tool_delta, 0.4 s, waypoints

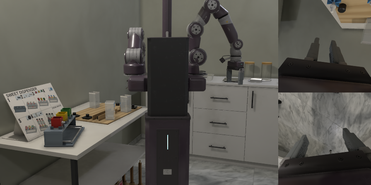R 574 294 1872, 0 100 0, -37 0 93, 94. L -88 417 2463, -47 49 73, -84 1 -55, 30. Base. Camera 592, 0 19 98, 100 1 0

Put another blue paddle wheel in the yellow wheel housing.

R500501500500500500500 L546501527500500500500 B500500500
